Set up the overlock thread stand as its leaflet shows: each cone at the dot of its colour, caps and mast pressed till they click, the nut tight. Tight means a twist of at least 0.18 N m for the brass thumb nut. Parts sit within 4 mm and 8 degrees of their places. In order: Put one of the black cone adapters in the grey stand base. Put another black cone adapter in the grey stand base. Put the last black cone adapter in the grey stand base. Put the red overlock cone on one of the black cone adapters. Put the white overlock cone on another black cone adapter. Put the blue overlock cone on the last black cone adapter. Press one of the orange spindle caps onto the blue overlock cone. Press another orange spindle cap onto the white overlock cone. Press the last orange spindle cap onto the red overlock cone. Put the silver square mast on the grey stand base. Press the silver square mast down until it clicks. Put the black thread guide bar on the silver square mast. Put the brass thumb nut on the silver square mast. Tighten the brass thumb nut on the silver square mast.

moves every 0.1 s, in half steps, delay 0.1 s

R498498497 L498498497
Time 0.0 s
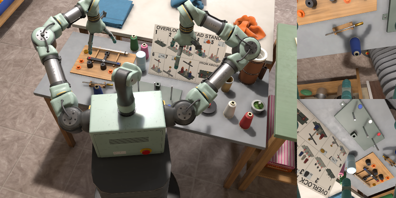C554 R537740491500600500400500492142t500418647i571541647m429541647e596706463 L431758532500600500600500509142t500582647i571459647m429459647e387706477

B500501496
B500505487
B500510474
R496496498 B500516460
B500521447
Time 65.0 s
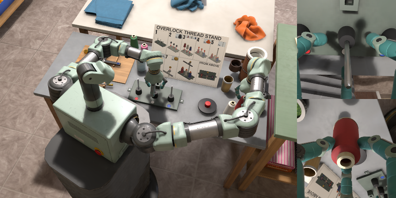C554 R610779455500600500403500478037t500473646i523514646m478513646e584724389 L505809496502600500595498530066t500541647i536480646m465479646e438755521

R368476545 L450400498495500503500
R366484546 L410434498491500505500
R363486548 L381466500489500505500
R364486545i475484485 L368486498489500505500
R364486545 L365496498487500506500
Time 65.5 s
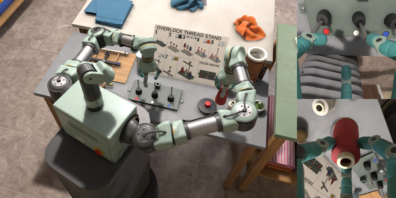C554 R584773465500600500403501478037t500473646i523514646m478513646e583721395 L493790495500600497595501530066t500541647i536480646m465479646e430744526

R365488544 L365502498488500507500
R366488546 L367506497488500507500
R366488546 L365508498488500507500
R366488546 L365510498487500506500
R365488544 L365510498487500506500e368518487
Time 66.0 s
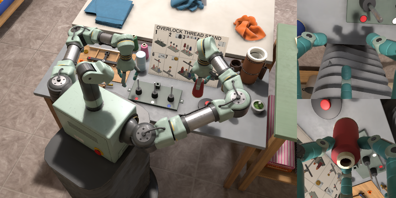C554 R556771475500600500403500478037t500473646i523514646m478513646e579720409 L465791495496599488595507530066t500541647i536480646m465479646e404747529

R365488544 L365512498487500506500
R365488544 L367512497490500506500
R368488545 L371514496490500506500
R368488545 L387516496490500506500
R368490545 L419524498
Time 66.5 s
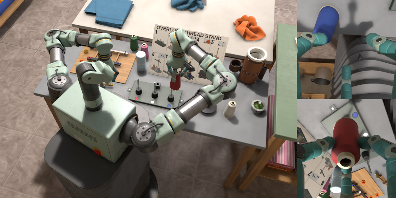C554 R528769485500600500403500478037t500473646i523514646m478513646e569719429 L436793495493598480595513529066t500541647i536480646m465479646e374749524

R368496545 L451526497495500503500
R370502544 L479520496
R372508543
R375512541
R385512537
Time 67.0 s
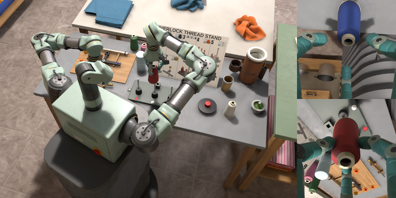C554 R500769495500600500403500478037t500473646i523514646m478513646e551718449 L425798495491597476594516529066t500541647i536480646m465479646e362750519

R408510530
R435506521
R466502509
hold
hold
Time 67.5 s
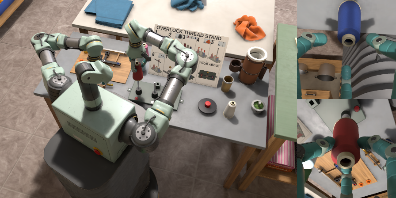C554 R481771502500600500403500478037t500473646i523514646m478513646e536720459 L425798495491597476594516529066t500541647i536480646m465479646e362750519

R501496497
Ri475483485m524487487
hold
hold
R502498496 L502498496
R504498495
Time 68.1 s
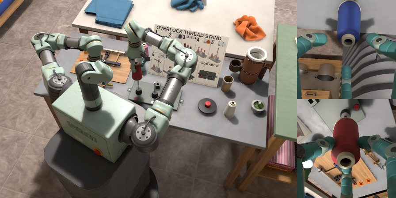C554 R481771502500600500403500478037t500473646i523513646m478513646e536720459 L425798495491597476594516529066t500541647i536480646m465479646e362750519

hold
hold
hold
R501512497
R501530497
R502550496
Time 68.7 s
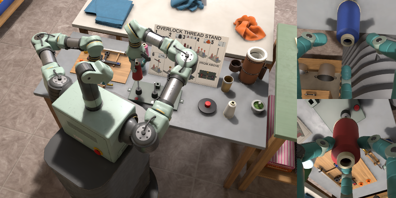C554 R481772502500600500403500478037t500473646i523513646m478513646e536720459 L425798494491597476594516529066t500541647i536480646m465479646e362750519

R503562498
R503572498
R502580496
R501584497
R500582496
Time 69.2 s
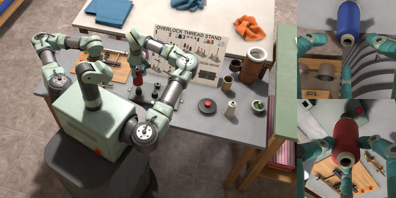C554 R482785502500600500403500477037t500473646i523513646m478513646e538729460 L425798494491597476594516529066t500541647i536480646m465479646e362750519

R501568497
R500552496
R501540497500500500500
R500534496
R501532497
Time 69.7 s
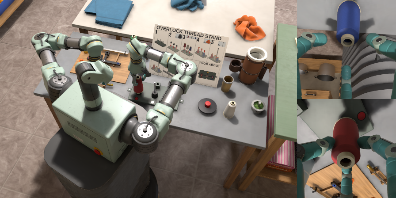C554 R482800502500600500403500478037t500473646i523513646m478513646e538739461 L425798494491597476594516529066t500541647i536480646m465479646e362750519

R501528497
R501520497
hold
R501500497
Ri474484485m523485487
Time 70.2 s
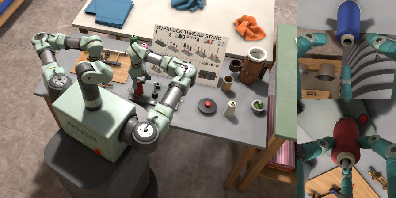C554 R481806502500600500403500478037t500473646i523513646m478513646e538744461 L425798494491597476594516529066t500541647i536480646m465479646e362750519

hold
Rt500516494i480488490m518489492
R501498497t500506498i493495497m507496497
Rt500499500i501500500m500501500
Rt500498500i502501500m499501500
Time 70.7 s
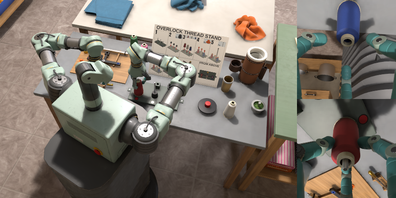C554 R482806502500600500403500478039t500472646i524514646m477513646e538743461 L425798494491597476594516529066t500541647i536480646m465479646e362750519

R501496497t500497500i503501500m498502500
R501480497t500496500i503502500m497502500
R501456497t500489500i510506500m489506500
R507424496t500491500
R518406491
